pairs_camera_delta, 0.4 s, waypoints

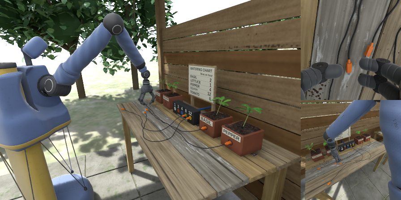R -23 36 1446, 6 96 29, -86 20 -47, 26, tips 0 -25 159, 15 23 160, -15 23 160. Base. Camera 524, -7 -95 -29

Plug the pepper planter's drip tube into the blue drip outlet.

position x=-8 y=+3 z=+13 rotation rx=-0.1 ry=-3.2 rz=-0.9 grip=+1 thumb thumb_x=+0 thumb_y=+0 thumb_z=+0 index index_x=+0 index_y=+0 index_z=+0 middle middle_x=+0 middle_y=+1 middle_z=+0 | base forward=+0 left=+0 turn_left=+0.0
